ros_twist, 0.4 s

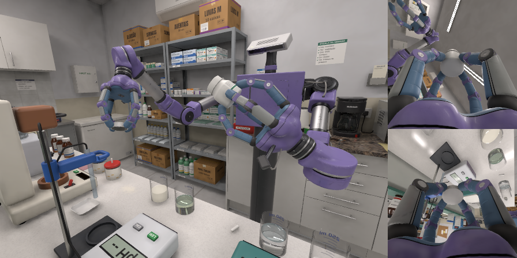R 790 -361 326, 42 27 -87, -12 96 24, 46, tips 0 -31 178, 33 0 179, 0 34 178, -34 0 179. L 717 8 414, 8 -82 57, 94 25 23, 52, tips 0 36 178, 36 0 178, 0 -36 178, -35 0 178. Camera 1162 152 446, -84 -50 -24, -50 86 -3

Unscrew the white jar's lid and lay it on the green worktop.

right_twist: {linear: {x: -0.009, y: -0.141, z: -0.120}, angular: {x: 0.29, y: 0.32, z: -1.58}}
right_gripper: {position: 0.031}
right_thumb: {thumb_x: 0.000, thumb_y: 0.000, thumb_z: 0.000}
right_index: {index_x: 0.000, index_y: 0.000, index_z: 0.000}
right_middle: {middle_x: 0.000, middle_y: 0.000, middle_z: 0.000}
right_ring: {ring_x: 0.000, ring_y: 0.000, ring_z: 0.000}
left_twist: {linear: {x: 0.000, y: 0.000, z: 0.000}, angular: {x: 0.00, y: 0.00, z: 0.00}}
left_gripper: {position: 0.037}
left_thumb: {thumb_x: 0.000, thumb_y: 0.000, thumb_z: 0.000}
left_index: {index_x: 0.000, index_y: 0.000, index_z: 0.000}
left_middle: {middle_x: 0.000, middle_y: 0.000, middle_z: 0.000}
left_ring: {ring_x: 0.000, ring_y: 0.000, ring_z: 0.000}
